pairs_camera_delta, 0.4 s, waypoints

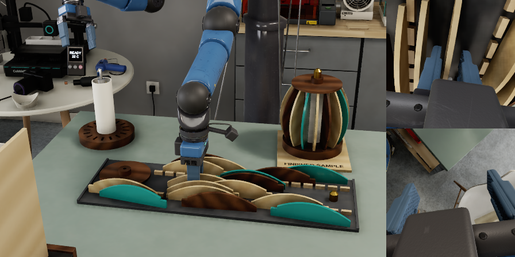R -367 -273 1787, 16 98 -10, -67 4 -74, 94. L 6 131 1356, 2 90 44, 21 -43 88, 26. Base. Camera 1593, -2 -90 -43

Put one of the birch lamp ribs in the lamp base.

R: position x=+0 y=+0 z=+0 | L: position x=+12 y=+1 z=-2 rotation rx=+0.0 ry=+0.1 rz=-0.1 | base forward=+0 left=+0 turn_left=+0.0
